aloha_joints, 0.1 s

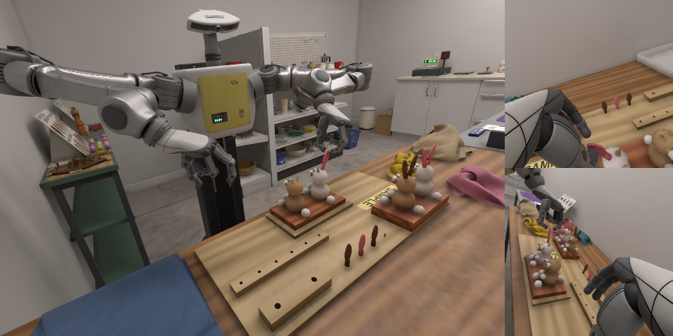R joints 82 96 -88 132 103 -25 5, 535 -267 205, 0 26 -97, 70 69 18, 67, tips 12 9 134, 26 92 135, 7 92 135, -11 44 71. L joints 70 61 -73 137 40 -73 109, 575 86 186, 5 -34 -94, -100 -8 -3, 8, tips 17 -34 123, 18 -69 124, 7 -47 79, -11 -43 71. Torso joints 676. Base. Camera 1024 -452 441, -79 47 -39, 55 83 -9
[1.215, 1.066, -1.274, 2.391, 0.691, -1.277, 1.909, 0.07, 0.017, -0.034, 0.123, 0.018, -0.069, 0.124, 0.007, -0.047, 0.079, -0.011, -0.043, 0.071, 1.438, 1.680, -1.530, 2.307, 1.805, -0.437, 0.079, 0.64, 0.012, 0.009, 0.134, 0.026, 0.092, 0.135, 0.007, 0.092, 0.135, -0.011, 0.044, 0.071, 0.676, 0.000, 0.000, 0.000]

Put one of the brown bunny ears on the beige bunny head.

[1.293, 1.073, -1.274, 2.349, 0.785, -1.273, 1.868, 0.08, 0.017, -0.034, 0.123, 0.018, -0.068, 0.124, 0.007, -0.047, 0.080, -0.011, -0.043, 0.071, 1.446, 1.679, -1.539, 2.305, 1.808, -0.436, 0.076, 0.65, 0.012, 0.009, 0.134, 0.026, 0.093, 0.135, 0.008, 0.092, 0.135, -0.011, 0.043, 0.070, 0.676, 0.000, 0.000, 0.000]
